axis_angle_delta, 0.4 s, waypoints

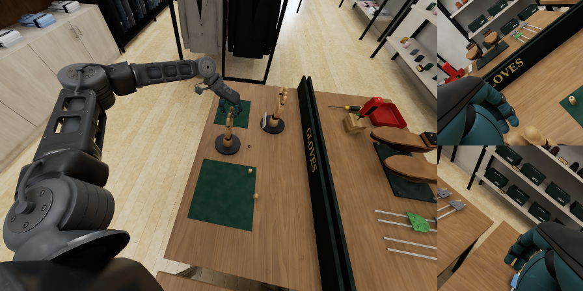R 422 -458 1123, 0 1 -100, 76 -65 0, 56, tips 15 11 124, 24 82 125, 6 82 125, -10 41 66. L 556 444 999, 3 -2 -100, -63 78 -3, 28, tips 14 -25 124, 24 -67 126, 6 -68 126, -10 -42 59. Base. Head 53 56. Camera 203 57 1522, 34 45 -83, 80 -60 0

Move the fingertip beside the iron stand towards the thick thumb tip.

right gripper: 5.6; thumb: 0.0 0.0 0.0; ring: 0.0 0.0 0.0
left position: 0.0 0.0 1.3; rotation: 0.31 0.64 -0.70 0.7; gripper: 2.8; thumb: 0.0 0.0 0.0; index: 0.0 -0.1 0.0; middle: 0.0 -0.1 0.0; ring: 0.0 0.1 0.6
base: 0.0 0.0 -0.1
